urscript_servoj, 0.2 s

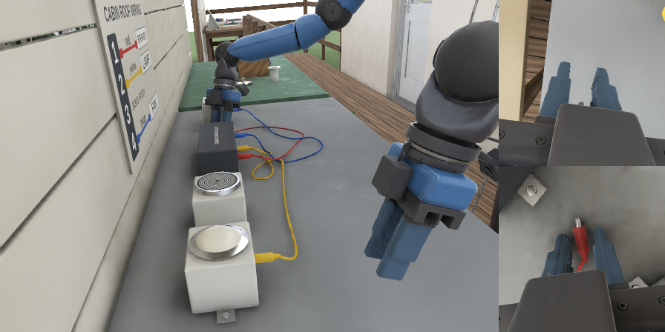R joints 20 32 46 20 -73 -79, 620 -335 18, 20 28 -94, 81 -59 0, 27. L joints 37 -2 108 12 -90 -35, 429 421 98, 34 0 -94, 1 -100 0, 26. Torso joints 803. Base. Camera 590 772 383, -4 -91 -40, -99 8 -8
servoj([0.3519, 0.5574, 0.8072, 0.3515, -1.2805, -1.3813]) # right
rq_move(183) # right
servoj([0.6442, -0.0295, 1.8892, 0.2015, -1.5771, -0.6035]) # left
rq_move(184) # left
set_torso([0.803])
set_base([0.000, 0.000, 0.0000])

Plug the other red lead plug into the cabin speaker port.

servoj([0.3519, 0.5541, 0.8117, 0.3513, -1.2819, -1.3808]) # right
rq_move(255) # right
